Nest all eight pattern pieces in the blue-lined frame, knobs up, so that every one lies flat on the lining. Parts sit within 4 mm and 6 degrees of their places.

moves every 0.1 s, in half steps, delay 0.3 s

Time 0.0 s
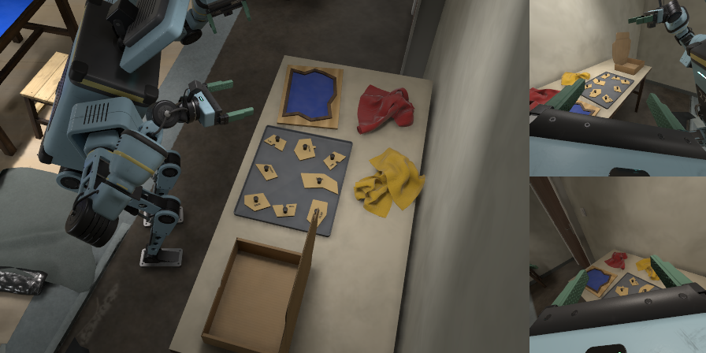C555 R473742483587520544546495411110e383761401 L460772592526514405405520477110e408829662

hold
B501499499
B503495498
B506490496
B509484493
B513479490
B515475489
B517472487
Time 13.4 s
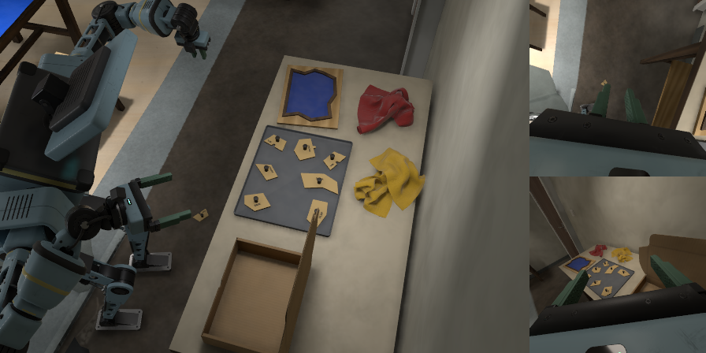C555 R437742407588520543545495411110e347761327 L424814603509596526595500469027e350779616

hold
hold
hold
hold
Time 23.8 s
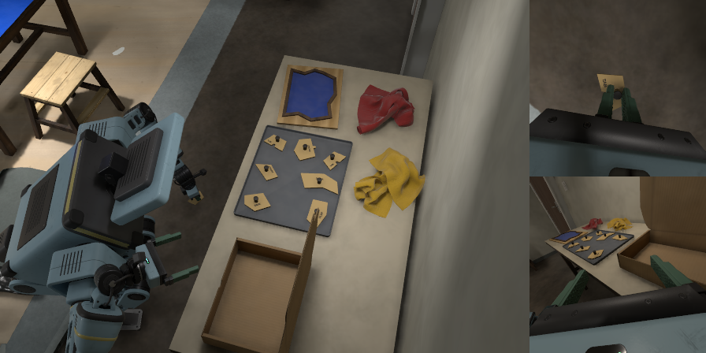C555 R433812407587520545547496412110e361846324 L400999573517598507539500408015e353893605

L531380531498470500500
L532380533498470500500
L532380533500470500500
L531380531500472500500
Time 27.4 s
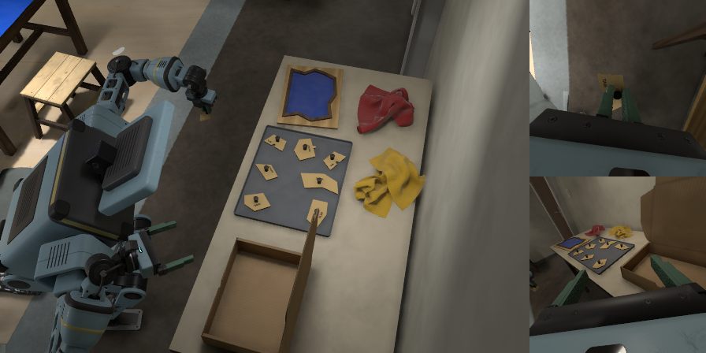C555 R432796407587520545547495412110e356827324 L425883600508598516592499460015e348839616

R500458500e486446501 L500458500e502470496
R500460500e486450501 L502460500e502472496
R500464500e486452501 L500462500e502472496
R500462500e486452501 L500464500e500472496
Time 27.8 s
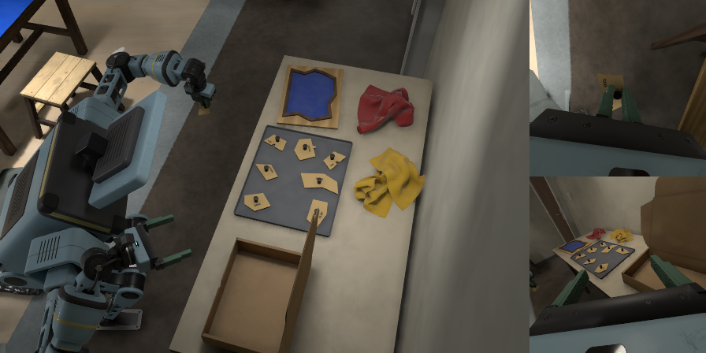C555 R432787407587520545547495412110e353816324 L425874600508598516592499460015e348834615

R500462500e488452501 L500464500e502474496
R500464500e488452501 L500462500e502474496
R500464500e486452501 L500462500e502472496
R500466500e488456501 L500468500e500472496
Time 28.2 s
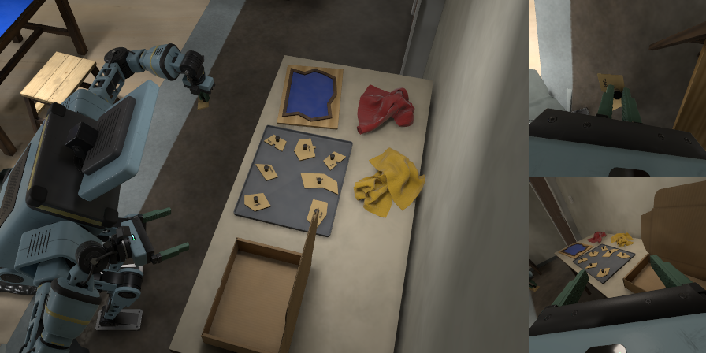C555 R432778407587520545547495412110e350805324 L425865600508598516592499460015e349828614

R500466500e490456500 L500468500e502472496
R502466500e488454501 L502466498e502470496
R502466500e488454501 L500464500e502470496
R500466500e488454501 L500466500e502472496
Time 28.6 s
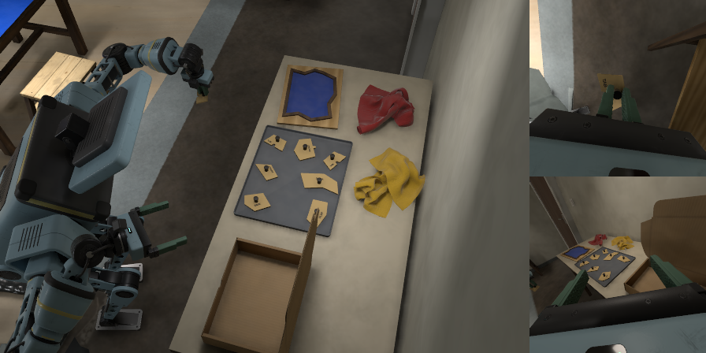C555 R432771407587520545547495412110e347795324 L425857600508598516592499460015e349822614

R500462500e488450501 L500464500e502470496
R500462500e488448501 L500462500e502468496
R502460500e488446503 L500458500e502466496
R502462500e488450503 L500462500e502466496
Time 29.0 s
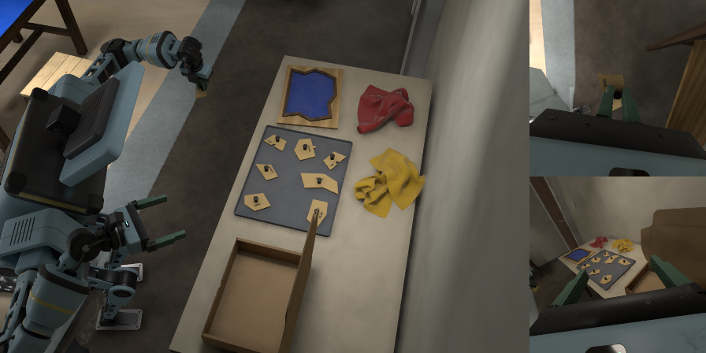C555 R432763407587520545547495412110e344785325 L425850600508598516592499460015e349815613

R500464500e488452503 L500464500e502468496
R500462500e488450503 L500462500e504468496
R502460500e490448502 L500460500e504466496
R502462500e490448502 L500462500e502466496
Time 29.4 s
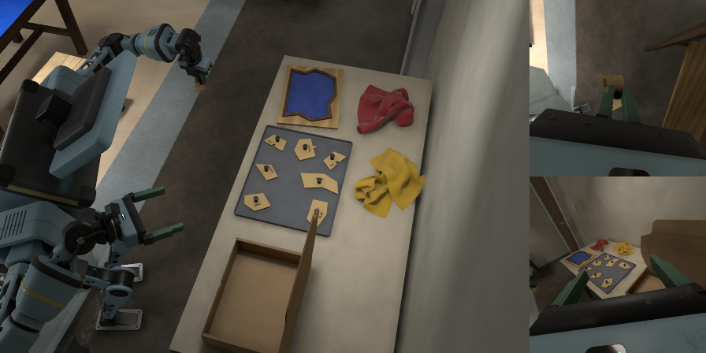C555 R432754407587520545547495412110e342773325 L425841600508598516592499460015e349808612

R502468500e492454500 L500468500500500502500e502464496
R500476500e494462500 L500476500e500470498
R500486500500500502500 L502484500e502482498
R502494500
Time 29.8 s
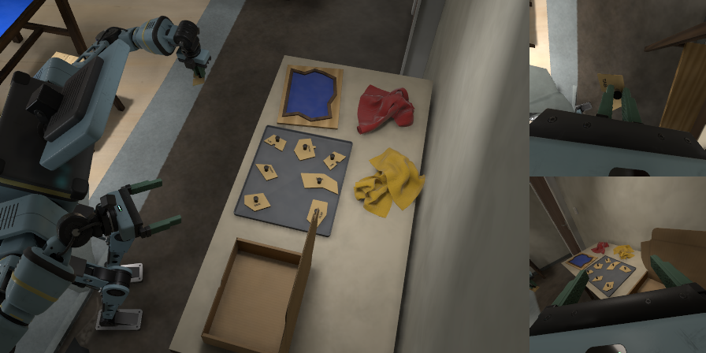C555 R432746407587520545547495412110e339762326 L425833600508598517592499460015e350801611

hold
hold
hold
B502501499
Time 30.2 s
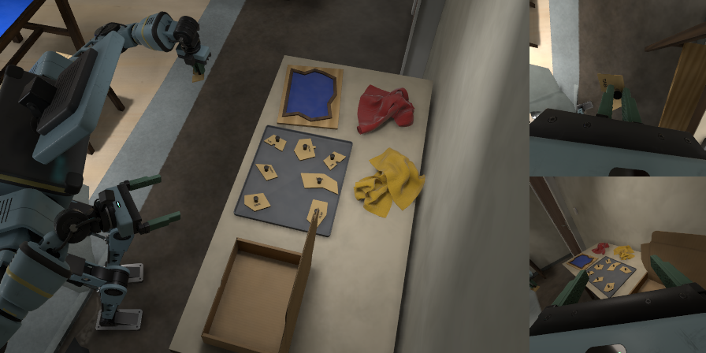C555 R433743407587521545547496412110e338756326 L425830600507598517592500460015e350797611

B508502497
B518505494
B529509490
B540513486
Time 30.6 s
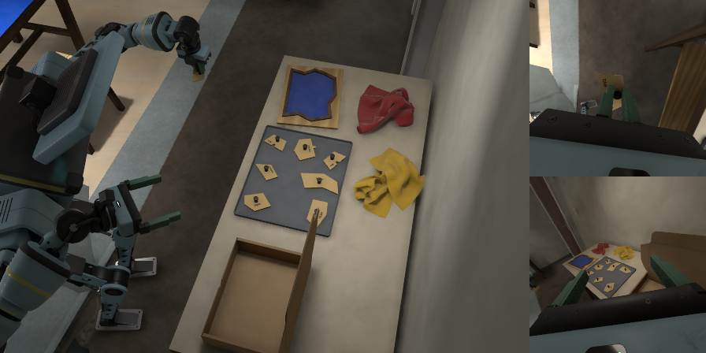C555 R433742407587520545546495412110e338756326 L426829600508598517592500460015e350797611

B549515482
B555516480
B559517479
B562518478
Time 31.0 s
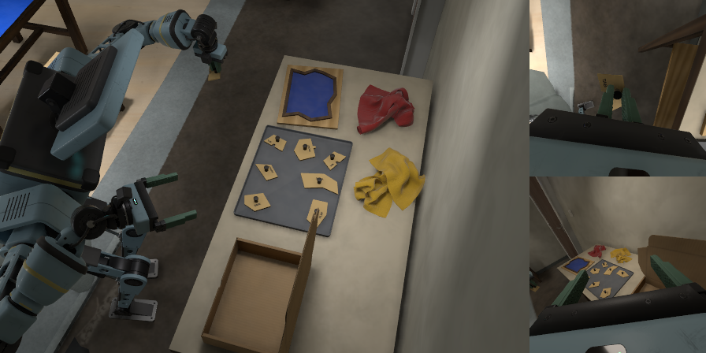C555 R444742408589520542543495410110e346756329 L444829601508598516590500457015e366797614

L500500500 B562518477
B559517478
B555516480
B549515483
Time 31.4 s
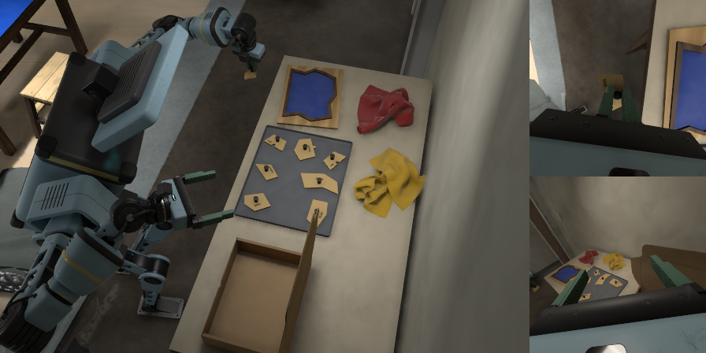C555 R467742408591520536537495407110e362756336 L479829601509598516587500451015e400797618

B540512485
R496498500 B531509488
B520506492
B509503497
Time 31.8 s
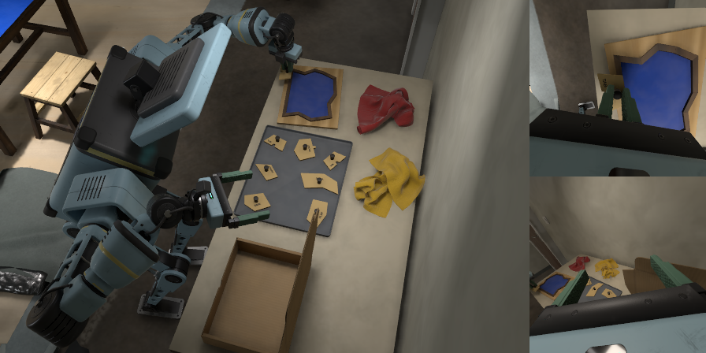C555 R486743407593521530532495405110e378756341 L510830599510598515584500446015e434797621

hold
hold
hold
hold
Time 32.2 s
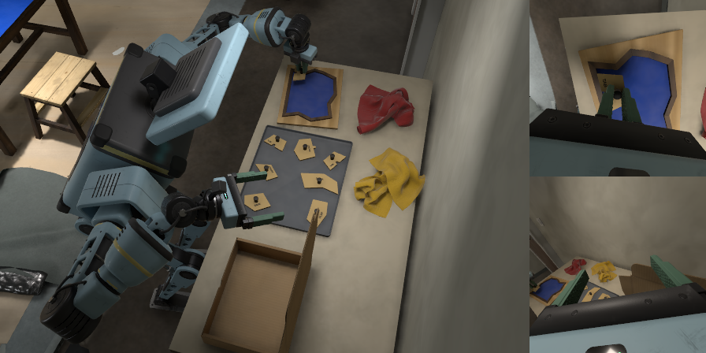C555 R492742406594521528530495405110e384756343 L520830597510598515583500444015e447797621

hold
hold
hold
hold
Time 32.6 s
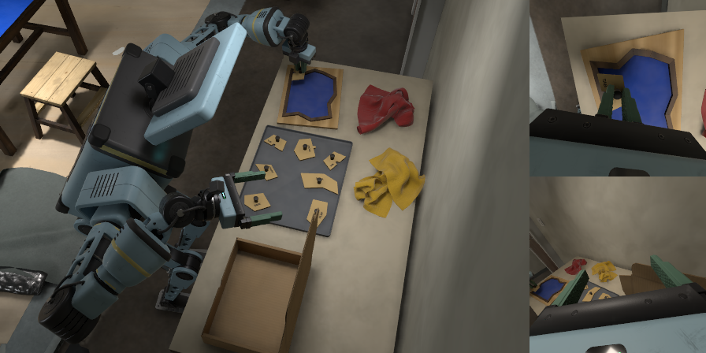C555 R492742406594520529530495405110e384756343 L519829597510598515583500444015e447797621

Le496482506
Le492468510
Le494470508
Le496472506
Le496472506
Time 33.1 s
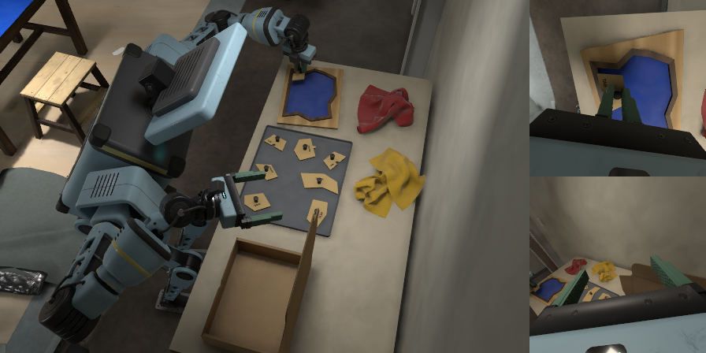C555 R492742406594520528530495405110e384756343 L519829597510598515583500444015e447795622

Le494474506
Le496478504
hold
Le500480502
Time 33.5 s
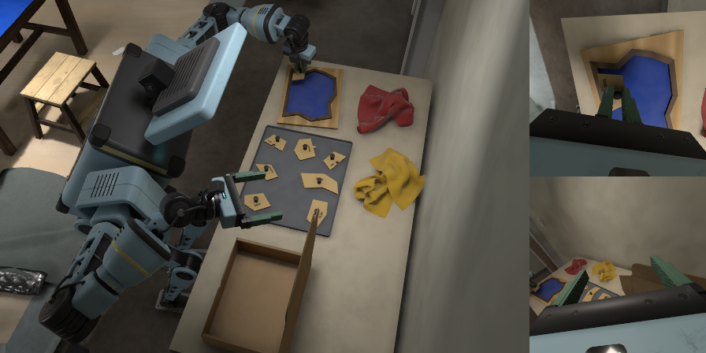C555 R492742406594521529530495405110e384756343 L519829597510598515583500444015e446789623

L500500500
Le498482502
Le498480502
hold
